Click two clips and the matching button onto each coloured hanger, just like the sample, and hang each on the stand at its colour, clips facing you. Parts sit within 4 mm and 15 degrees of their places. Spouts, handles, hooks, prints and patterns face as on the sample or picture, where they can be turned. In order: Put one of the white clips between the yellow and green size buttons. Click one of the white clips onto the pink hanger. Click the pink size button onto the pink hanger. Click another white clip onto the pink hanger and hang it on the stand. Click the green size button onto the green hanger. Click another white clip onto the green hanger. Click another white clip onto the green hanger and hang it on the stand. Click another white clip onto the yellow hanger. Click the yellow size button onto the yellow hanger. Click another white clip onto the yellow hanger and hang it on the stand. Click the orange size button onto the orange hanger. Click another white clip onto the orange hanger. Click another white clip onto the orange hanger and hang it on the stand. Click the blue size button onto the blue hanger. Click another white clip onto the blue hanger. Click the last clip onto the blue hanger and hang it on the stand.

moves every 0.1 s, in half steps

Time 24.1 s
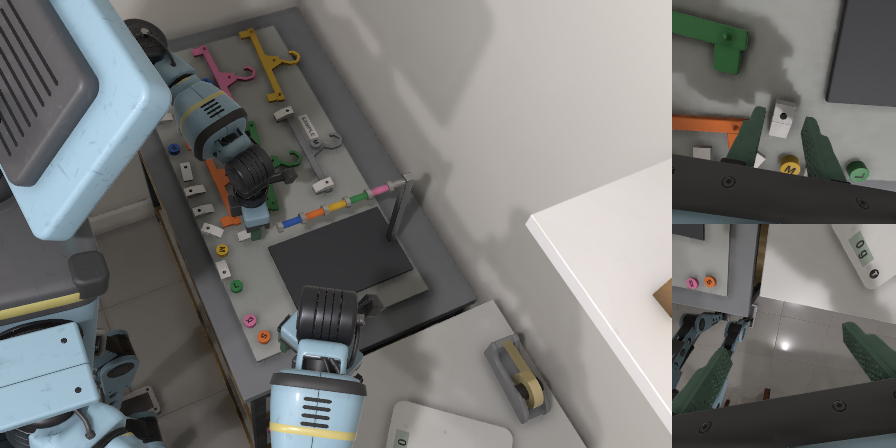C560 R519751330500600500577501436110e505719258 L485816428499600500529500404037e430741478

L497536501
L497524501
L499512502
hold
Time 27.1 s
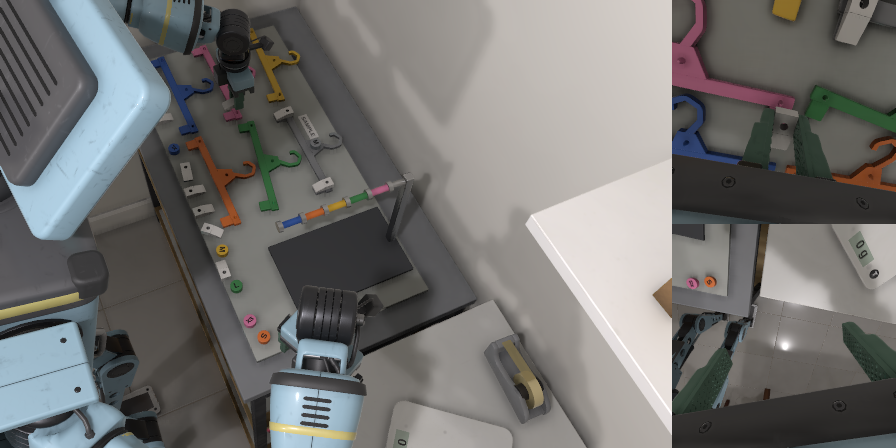C560 R519751330500600501577501436110e505718258 L470809509498600499544500410021e399729497

hold
hold
hold
L500512500
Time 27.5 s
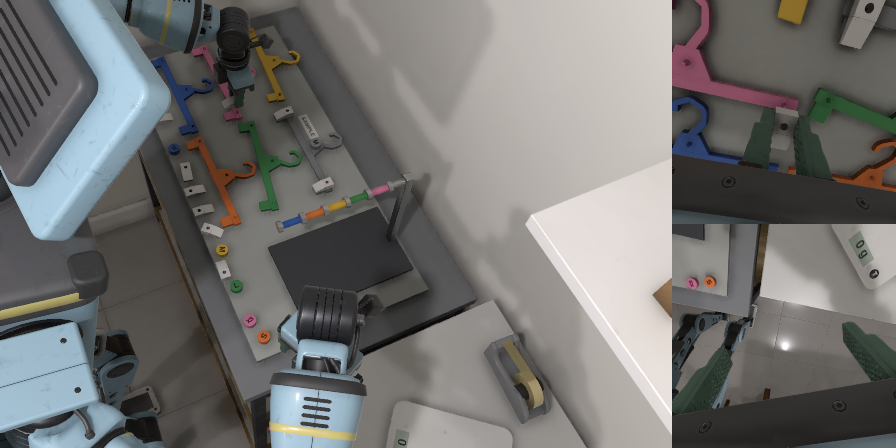C560 R519751330500600501577501436110e505718258 L470809510498600499545500410021e399729497

L498522499
L499530497
L499532497501500503500
L500526500
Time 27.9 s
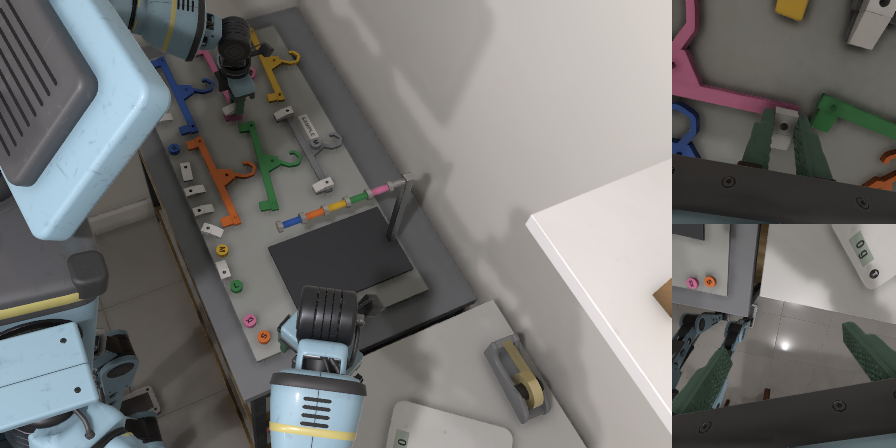C560 R519751330500600500577501436110e505719258 L470816509496600499545501410021e401732496

L501518503500500500500
L502518501
L500520500
L500520500
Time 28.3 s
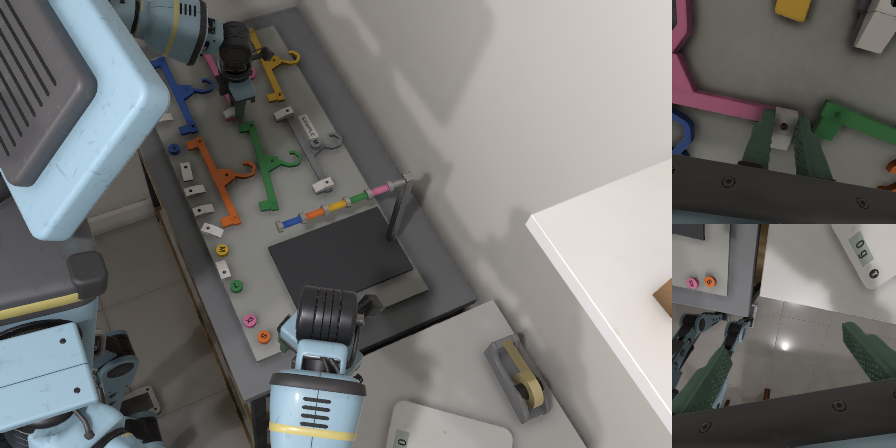C560 R519751330500600501577501436110e505718258 L470819510497600499545500410021e402734495

L500526500
L500528500
L500532500
hold
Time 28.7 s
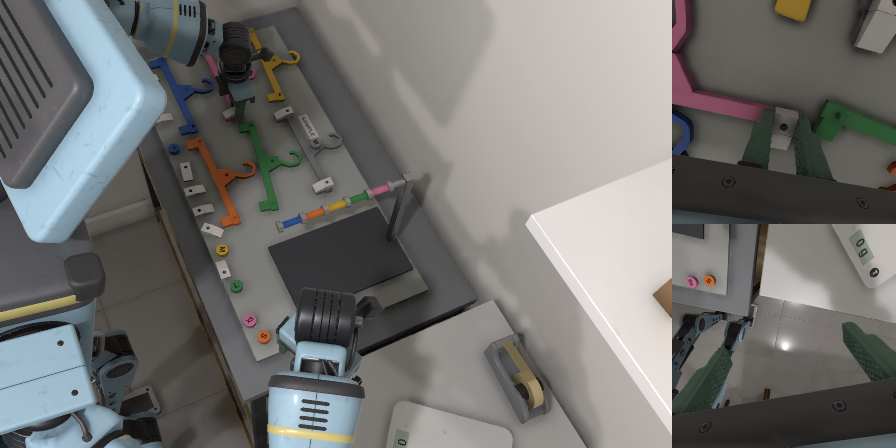C560 R519751330500600501577501436110e505718258 L470819510497600499545500411021e403735494

hold
hold
hold
L500520500
L500506500
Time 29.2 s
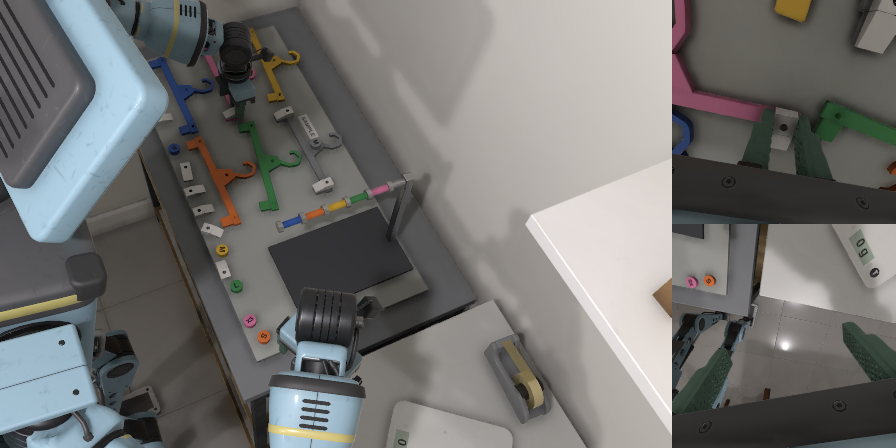C560 R519752330500600501577501436110e505719258 L470819510497600499544501410021e403735494

L500484500e493484507
L504460501500498500500
L523446506501484498500
L543456512501464498500
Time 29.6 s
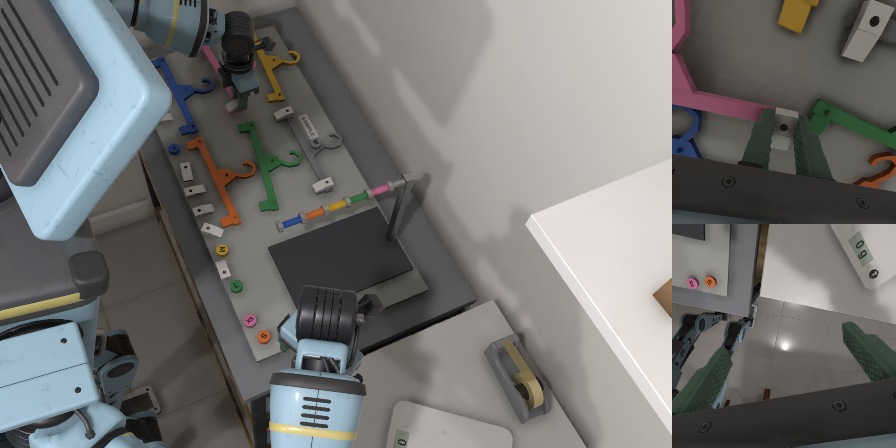C560 R519751330500600501577500436110e505719258 L473811510498600499552500415021e402731496

L558478522500446500500
L561498531500436500500
L547526527501450498500
L525546517503470499500
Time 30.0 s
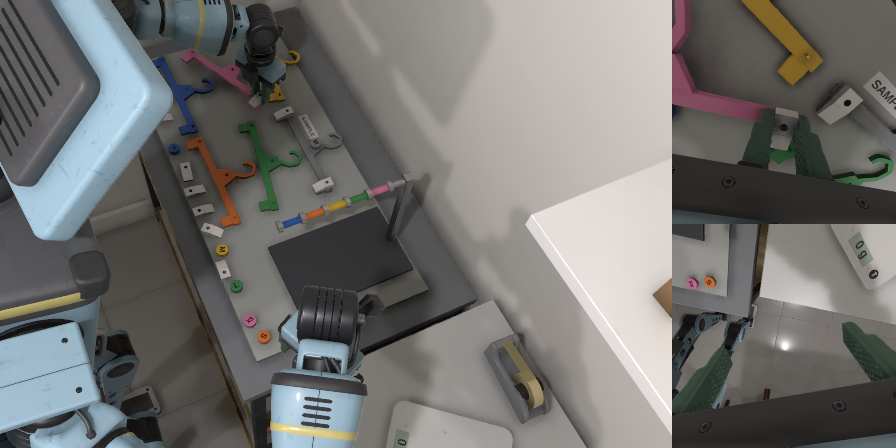C560 R519751330500600500577500436110e505719258 L484813516498600498581500441021e416733490

L510544507503486499500
L502530501
L499516502
hold
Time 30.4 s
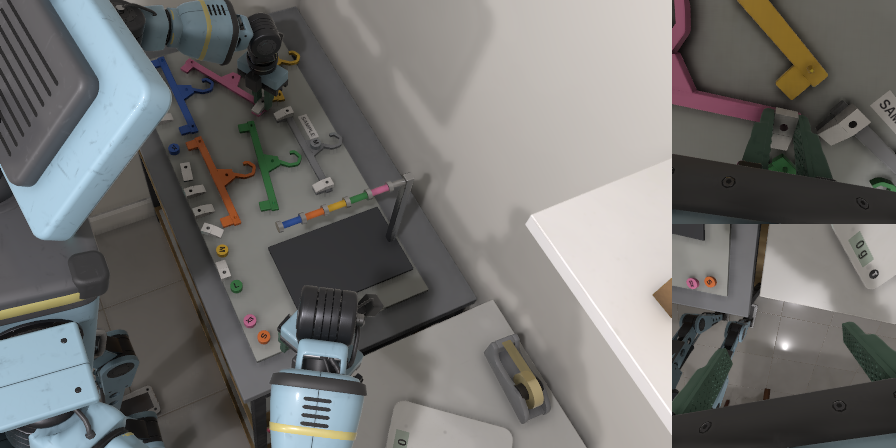C560 R519751330500600501577500436110e505719258 L485818516499600499583500444021e420737487

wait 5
L497502501
hold
hold
hold
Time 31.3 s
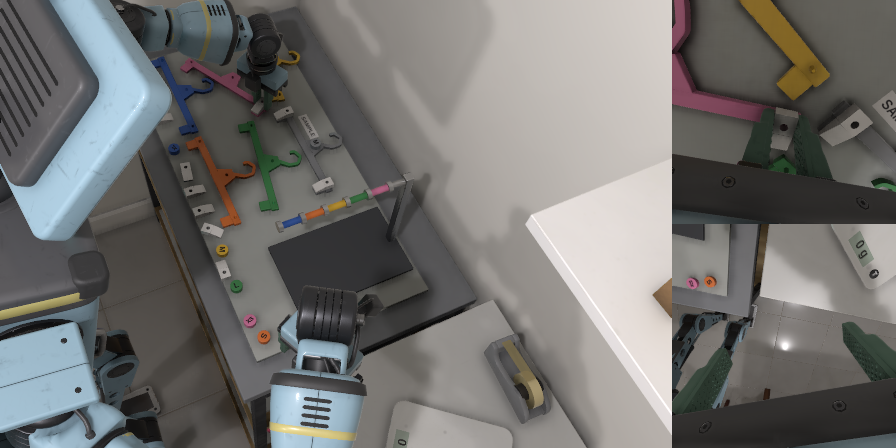C560 R519751330500600501577501436110e505719258 L485819516499600499583500444021e419737487

L500500500500500500511
hold
hold
hold
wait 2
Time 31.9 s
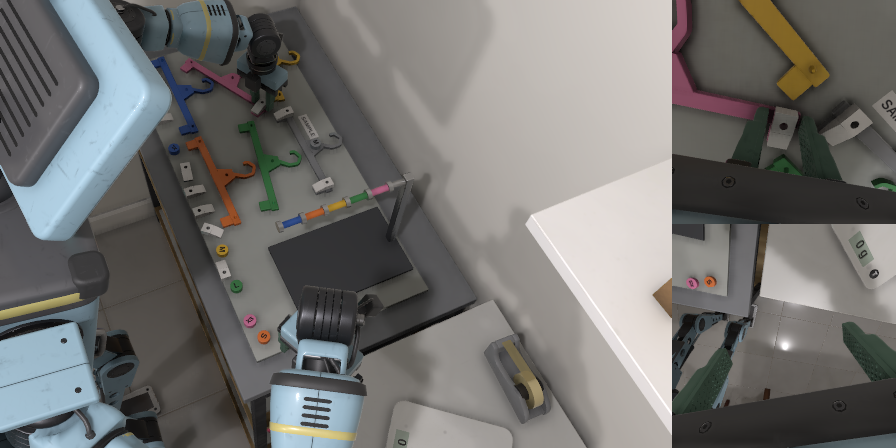C560 R519751330500600501577501436110e505719258 L485819516499600499583500444032e419737487

L500486500
L501470496500500500504
L500450476e472466524
L496444449501502498500e457460531
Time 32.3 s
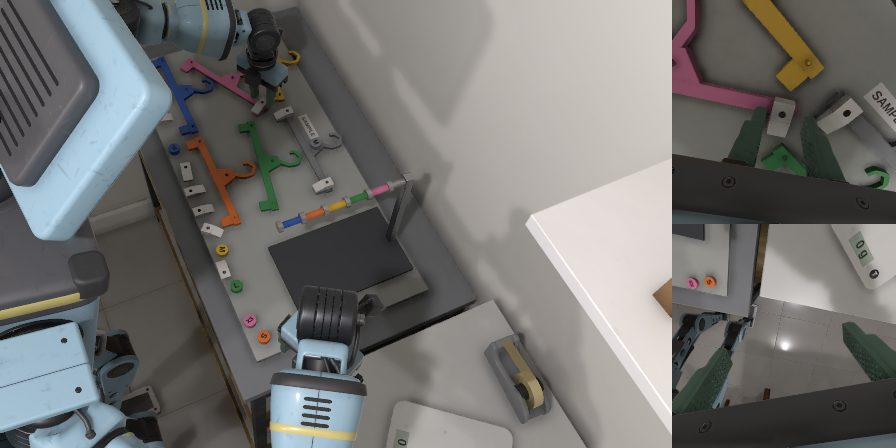C560 R519751330500600501577501436110e505719258 L485814516499600499583500444036e416734490

L491462417502504497500
L490490390505504496500
L489504377505504496500
L490504375503504495500
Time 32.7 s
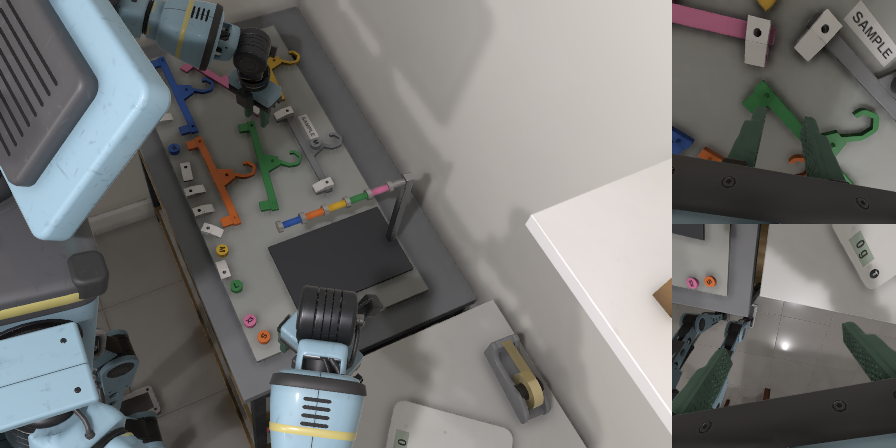C560 R519751330500600500577501436110e505719258 L483808496501600502581500442036e408731494

L489504377503504495500e498502499
L488504374503506495500e512504493
L490504375503506495500e522510488
L489506377504504498500e532518485
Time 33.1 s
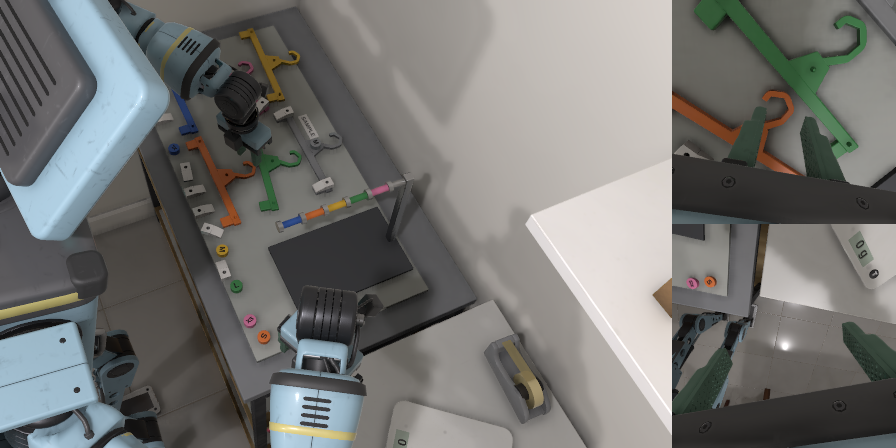C560 R519751330500600501577501436110e505718258 L480809466506600506579499438036e409732493

L489504377504504498500e541520479
L489504377505504496500e546522471
L489504377505504496500e553524464
L489506377505504496500e559528455
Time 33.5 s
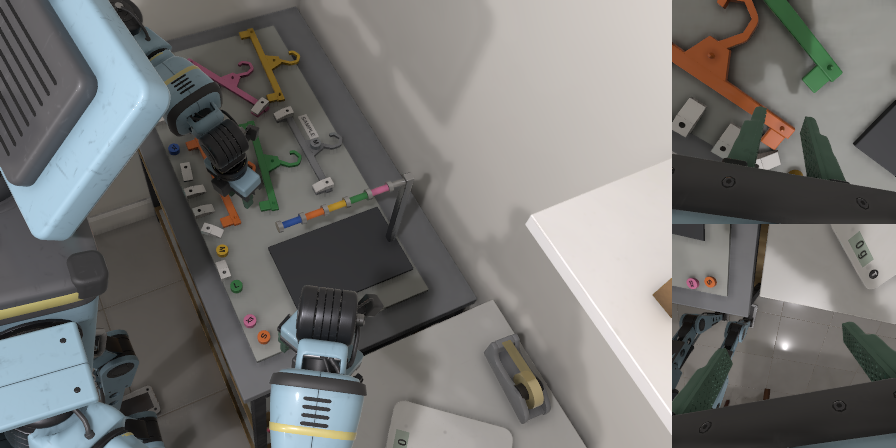C560 R519751330500600501577500436110e505718258 L477809439509599510577499436036e419736487

L489506377503504495500e563532449
L493502377503504495500e568530438
L499504376505504496500e573532424
L509502376506504494500e573528409
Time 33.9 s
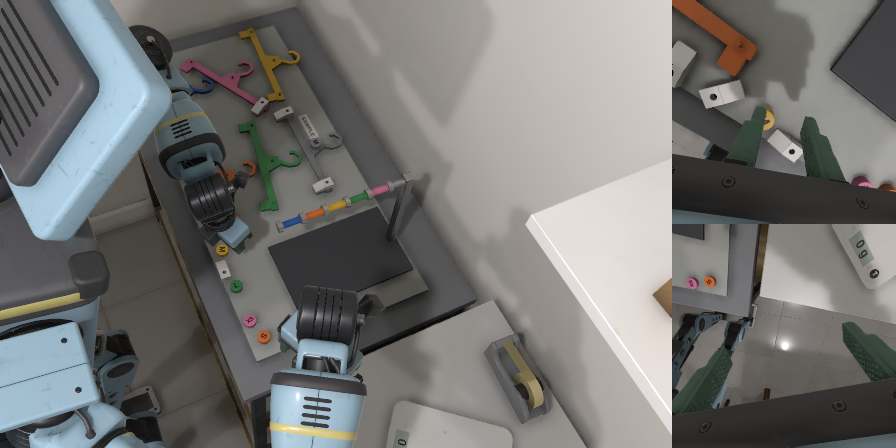C560 R519751330500600500577500436110e505719258 L476810413513598513575499434036e434743473

L519504378505506496500e570524400
L532504384505506496500e566518395
L540504394505504496500e556514395
L541502410505504496500e545508405
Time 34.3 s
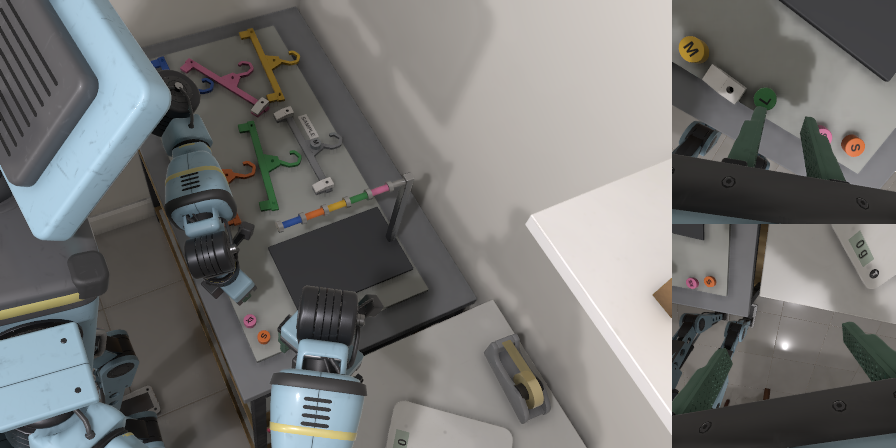C560 R519751330500600500577501436110e505719258 L482811388516597517572500431036e448748451

L535500437505504496500e528500430
L523502462e516500458
L513500485
hold
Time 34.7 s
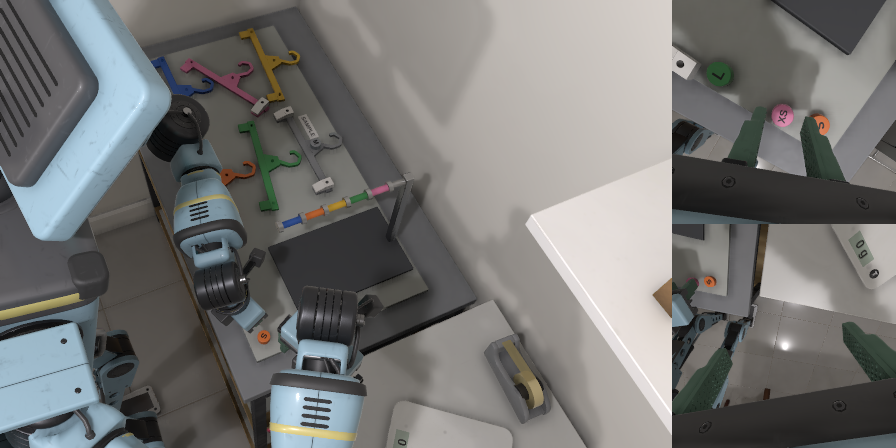C560 R519751330500600500577501436110e505719258 L487812378518597519571501430036e453748440

L502498501
hold
L500504500
L499520502
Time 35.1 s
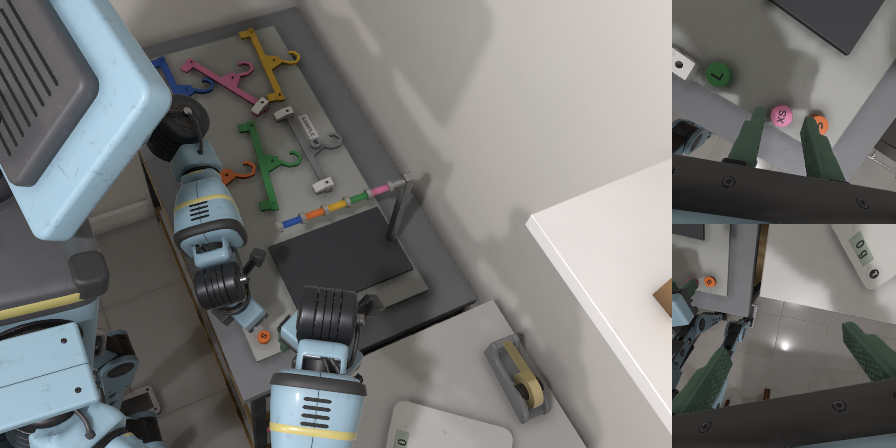C560 R519751330500600501577501436110e505719258 L488812378518597519571500430036e453748440

L499536502498500499500
L499540502
L501536503
L500522500
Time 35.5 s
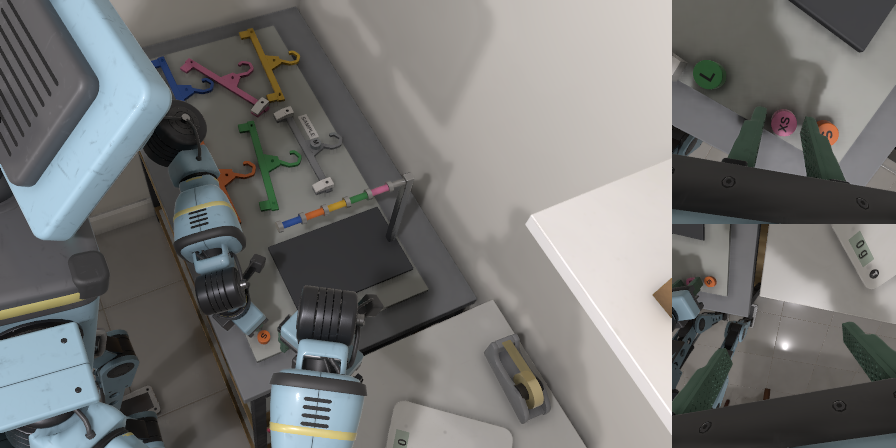C560 R519751330500600500577501436110e505719258 L488819379518597518571500430036e451752440

hold
hold
L500500500500500500465
hold
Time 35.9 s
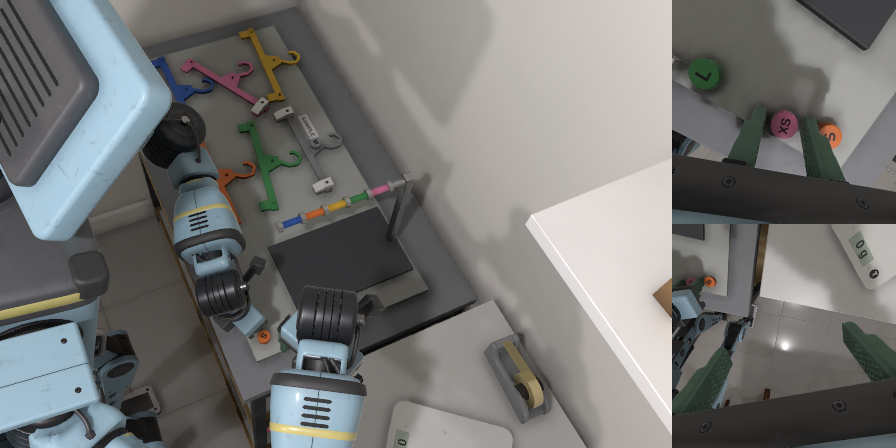C560 R519751330500600501577501436110e505719258 L488820378518597518571500430032e450752439

hold
hold
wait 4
L502498501
hold
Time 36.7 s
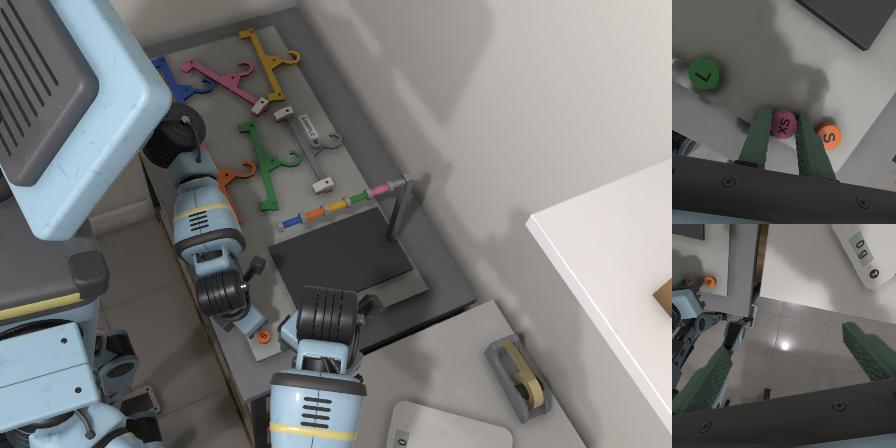C560 R519751330500600501577501436110e505719258 L488820379518597518571500430025e450752439

hold
hold
L500484500
L498466503
L490444522499506502500e504466534
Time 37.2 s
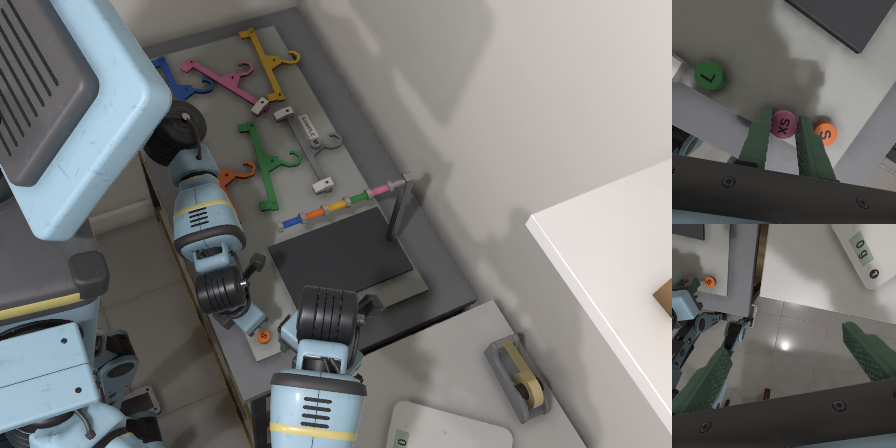C560 R519751330500600501577501436110e505719258 L488816379519597518571499430025e451751440

L480436547501514503500e496458563
L469456583501522503500e475462594
L458488609499528504500e451472616
L455500621498532506500e432470623
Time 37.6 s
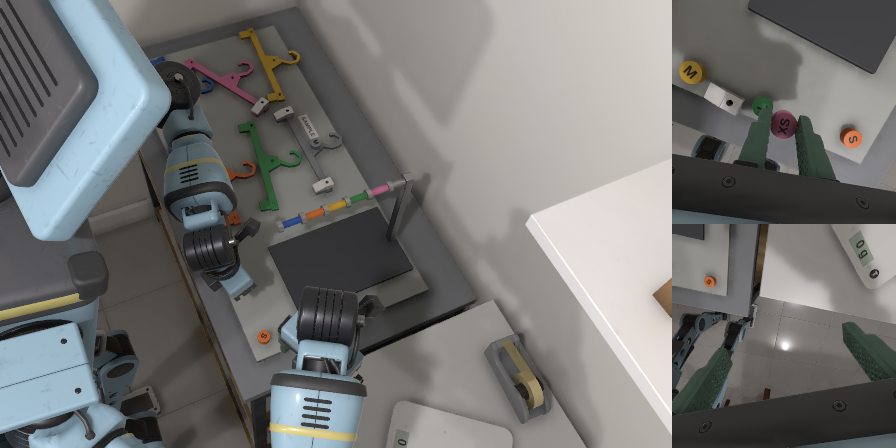C560 R519751330500600501577501436110e505719258 L482808392519597516562500421025e446743459

L453502620498534506500e419468617
L456502620498534503500e410464608
L461502623499532502500e401460600
L467502625501532503500e397458585
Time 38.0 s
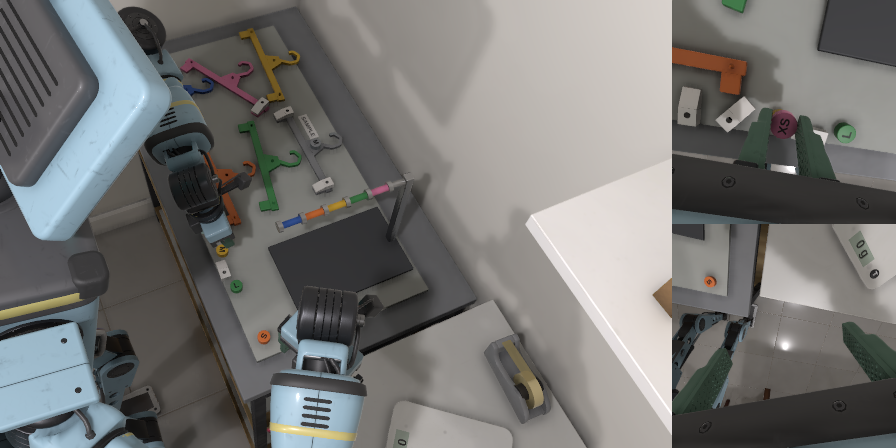C560 R519751330500600501577501436110e505719258 L472808421520598508538500407025e426735483

L473502626501532503500e393456570
L479502628499532502500e393458558
L484502627499530502500e399462546
L491502629500530500500e411466532
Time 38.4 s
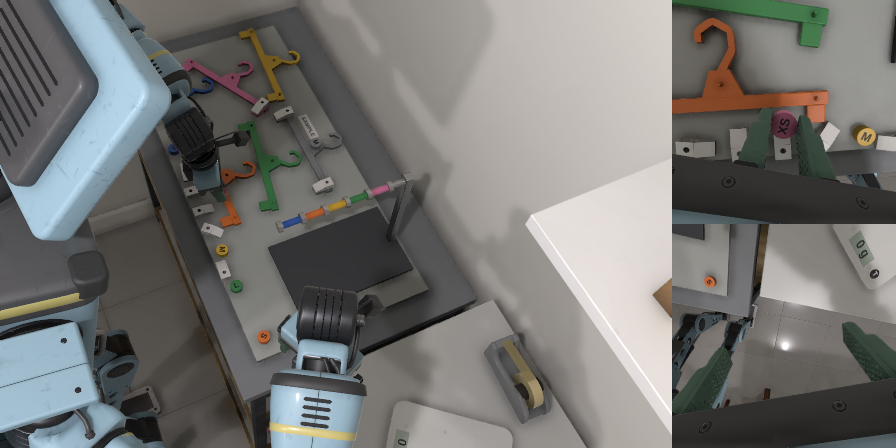C560 R519751330499600500577501436110e505719258 L467809449520598502515499401025e404726496

L497500630500530500500
L497502630500532500500
L498502629501532498500
L498500629501530498500
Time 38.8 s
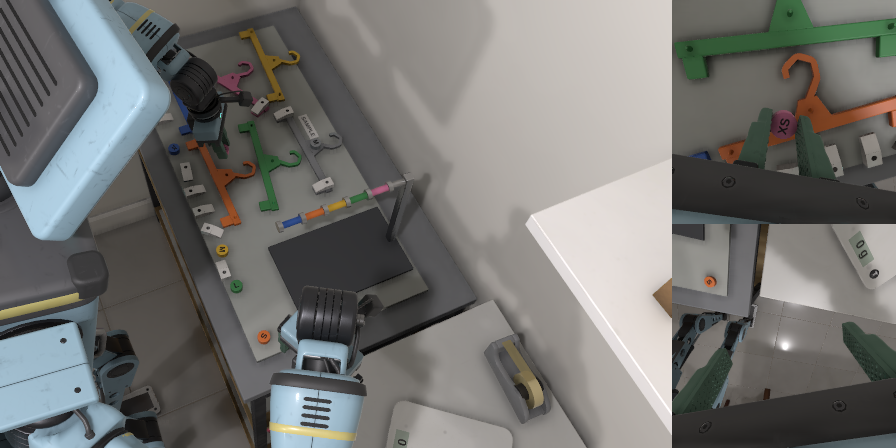C560 R519751330500600501577501436110e505718258 L466809477520598497492498400025e389721500

L496500628501530498500
L496500628499532497500e489494502
L497502630499532497500
L498500629499532497500
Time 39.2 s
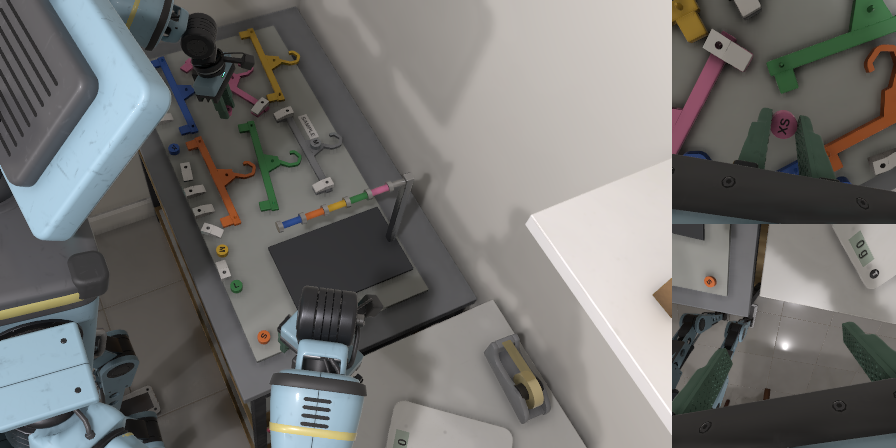C560 R519751330500600501577501436110e505719258 L466809505521597491471498404025e386721500

L498500624502530497500
L496502613502528497500
L497502601501524498500
L498502578501518498500
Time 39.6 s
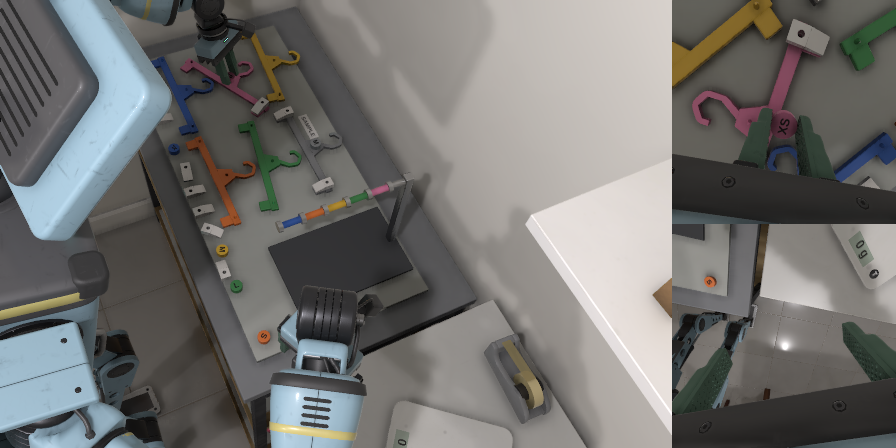C560 R519751330500600501577501436110e505719258 L465809527521597487453498412025e394726499

L498502554501514498500
L499500531501508498500
hold
hold
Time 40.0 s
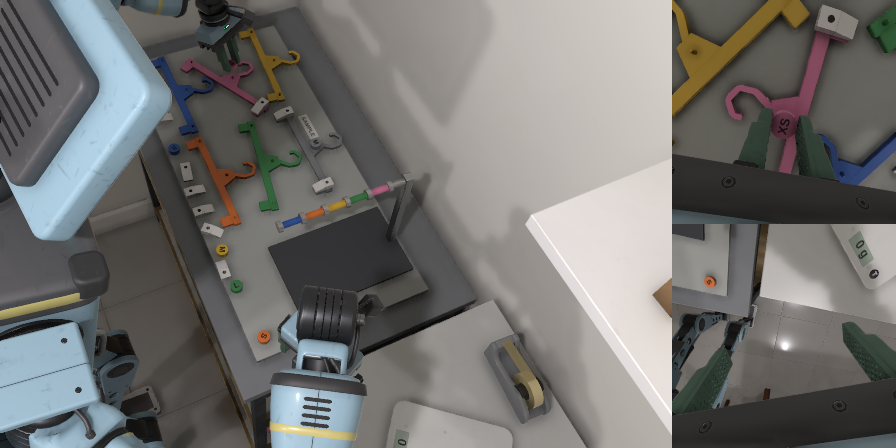C560 R519751330500600500577501436110e505719258 L465809537521596485446499416025e400728497

L498512499
L498522499
L498528499502500501500
L500528500503498499500
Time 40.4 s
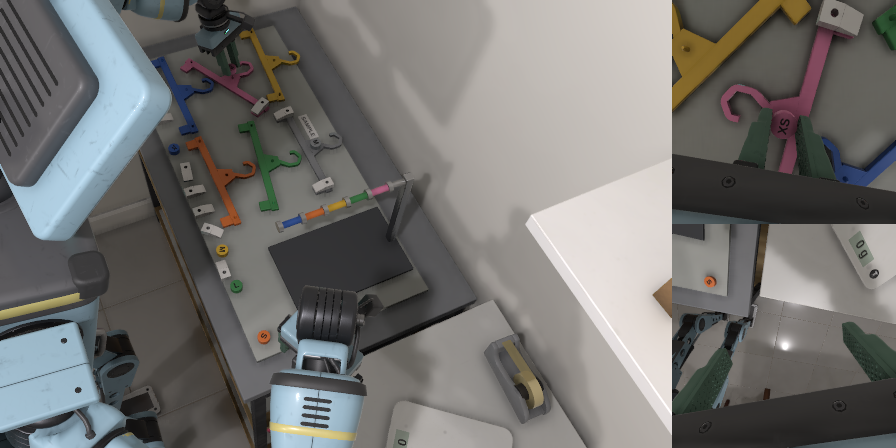C560 R519751330500600500577501436110e505719258 L465812536521597485446499416025e401731496

L500524500
L503518499
L503518499
L501520498
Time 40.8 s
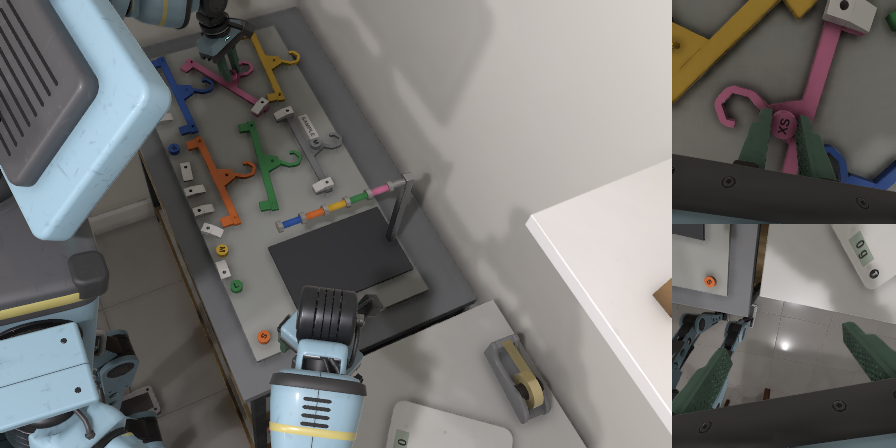C560 R519751330500600501577501436110e505719258 L465818536522597486447500415025e402733495

L498520499
L498522499
L498526499
L498528499501502503500
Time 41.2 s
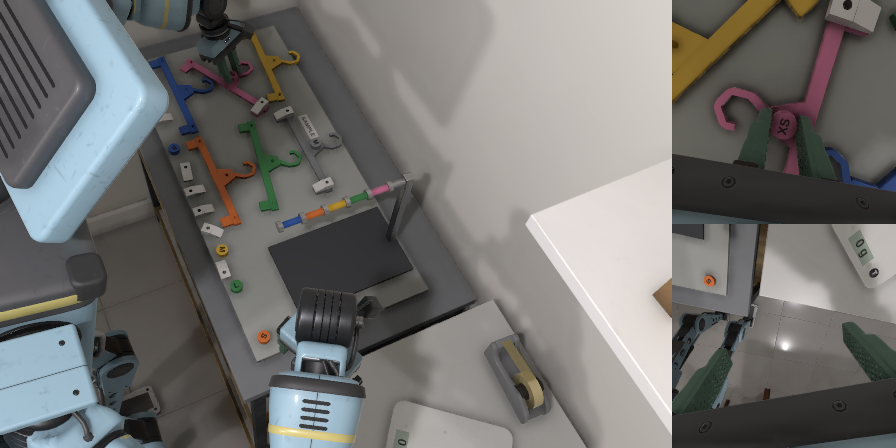C560 R519751330500600501577501436110e505719258 L465818536523596486447500415025e404735494

hold
hold
L497518501e507500497
L497512501e502496501
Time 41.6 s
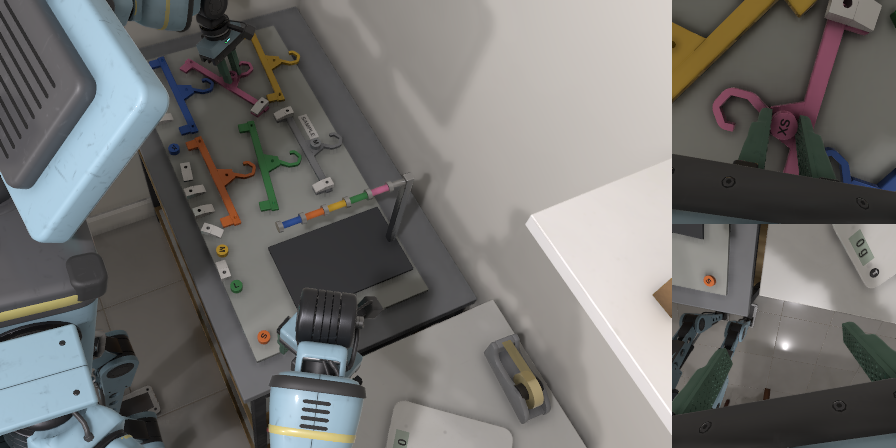C560 R519751330500600501577501436110e505719258 L465819536522597486447500415025e404734494

L497506501
L496500499501500503510
L496500499500500500507
L498500499500500500500
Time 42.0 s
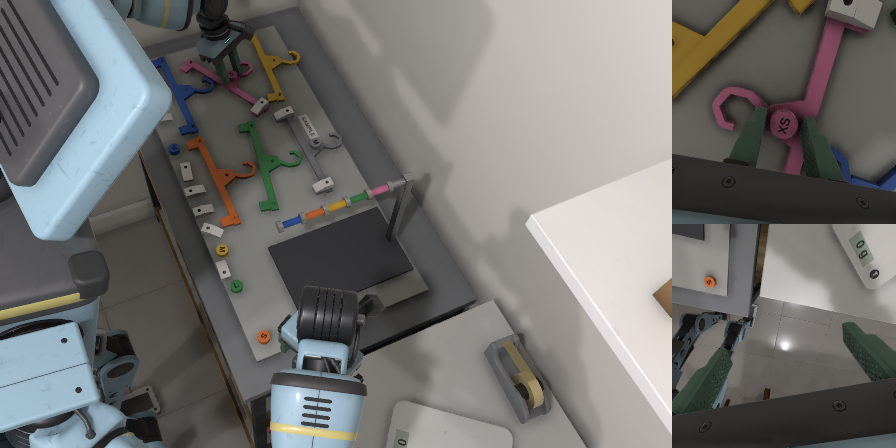C560 R519751330500600500577501436110e505719258 L465819536521597486447500415035e403733495

hold
hold
hold
L499490502
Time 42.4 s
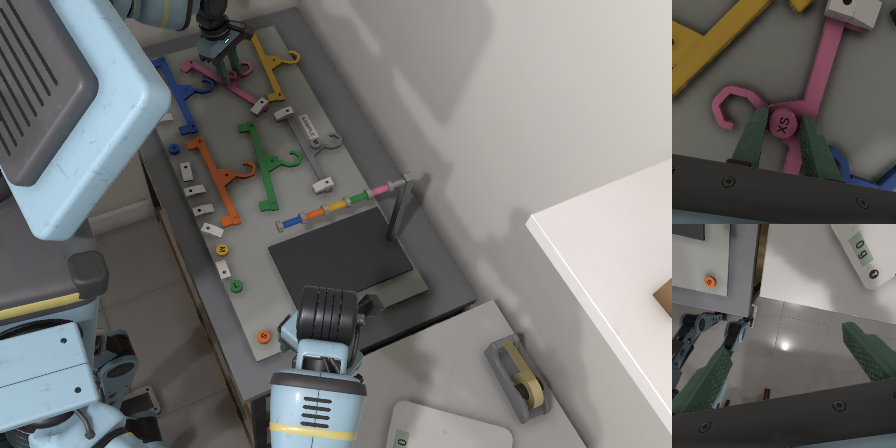C560 R519751330500600501577501436110e505718258 L465819536521597486447500415032e403733495

L499478502
L499474502
L499478502
L500486500
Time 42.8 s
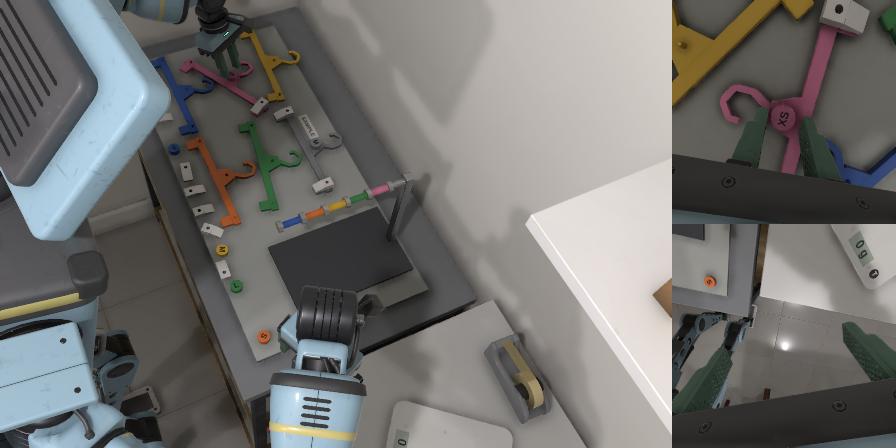C560 R519751330500600501577501436110e505718258 L465813537521597486447500415032e401730496

hold
hold
L499502502500500500468
hold
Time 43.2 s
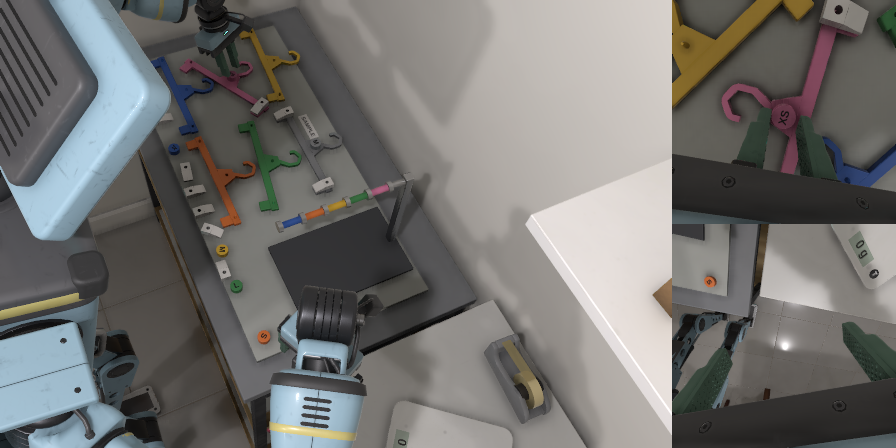C560 R519751330500600501577501436110e505718258 L464813537521597486447500415019e400730496

hold
hold
hold
hold
L500506500
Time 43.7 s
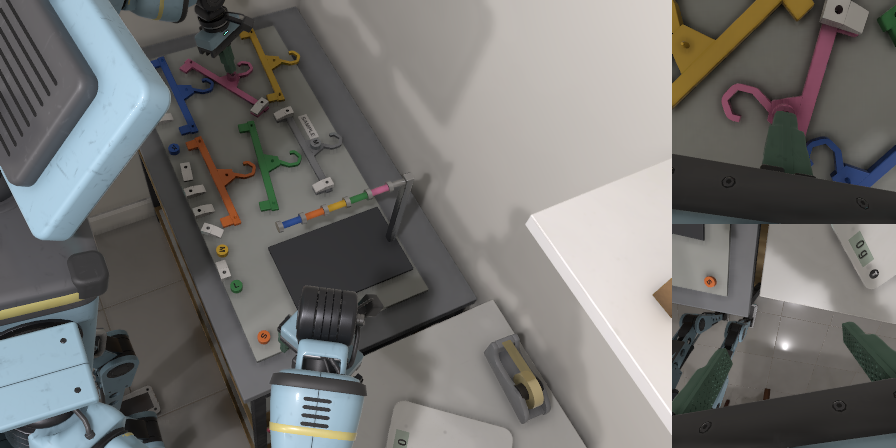C560 R519751330500600501577501436110e505718258 L464813537521597486447500415000e400730496

L500512500
L500518500
L500518500
L501520498
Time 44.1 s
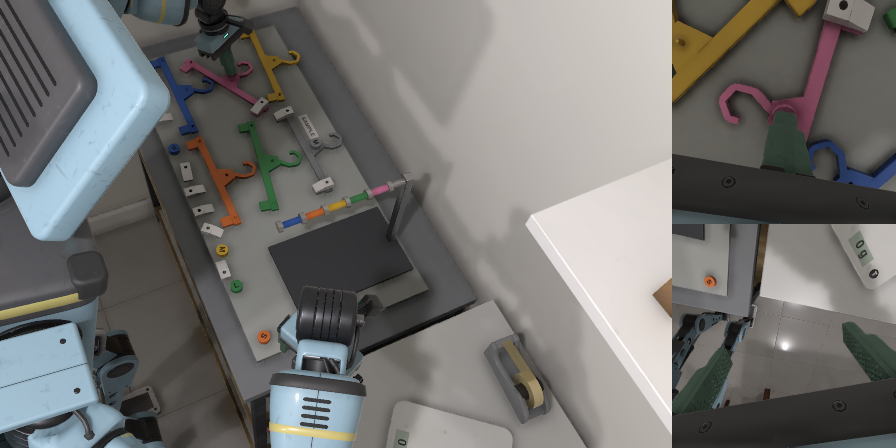C560 R519751330500600501577501436110e505718258 L464816537522597486447500415000e402732496

L501526498
L501532498
L501536498
L501538498
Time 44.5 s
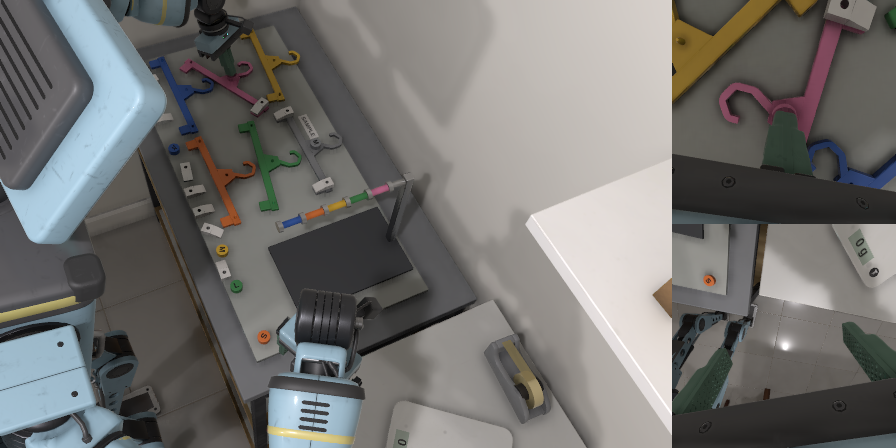C560 R519751329500600501577501436110e505718258 L464816537522597487447500415000e403733495

hold
hold
L501540498
L501544498
L501546498
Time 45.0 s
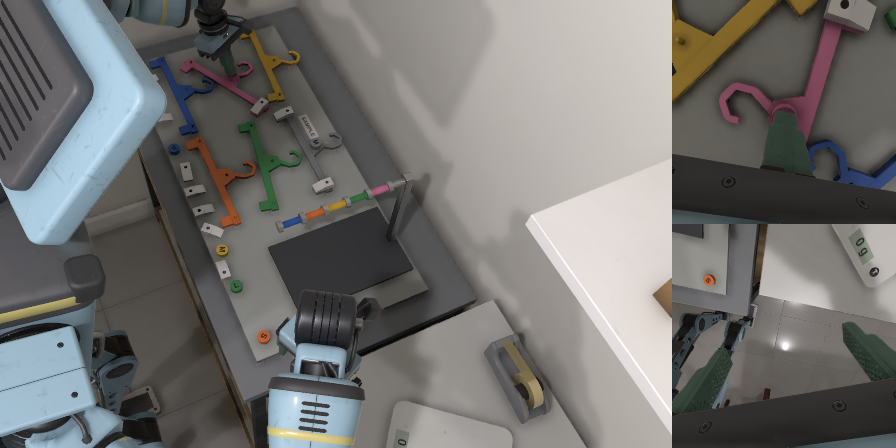C560 R519751329500600501577501436110e505719258 L464816537522597486447500415000e403733495

L501548498
L501550498
hold
hold
L501540498
